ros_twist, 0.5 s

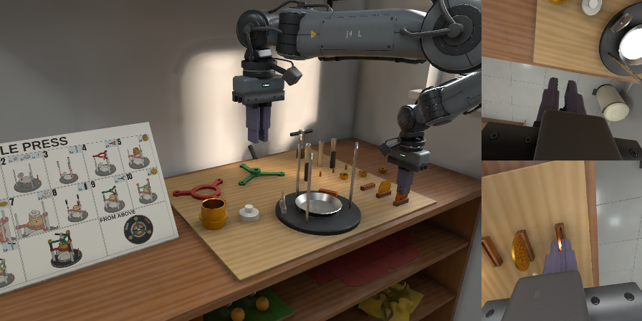R 173 -162 54, -1 0 -100, -100 0 1, 2. L 210 310 281, 0 1 -100, 0 -100 -1, 13. Base. Camera -401 715 505, 80 -48 -36, -51 -86 -1

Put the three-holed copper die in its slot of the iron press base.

right_twist: {linear: {x: 0.025, y: 0.029, z: 0.086}, angular: {x: 0.01, y: -0.01, z: 0.69}}
right_gripper: {position: 0.000}
left_twist: {linear: {x: 0.000, y: 0.000, z: 0.000}, angular: {x: 0.00, y: 0.00, z: 0.00}}
left_gripper: {position: 0.013}
cmd_vel: {linear: {x: 0.000, y: 0.000}, angular: {z: 0.000}}
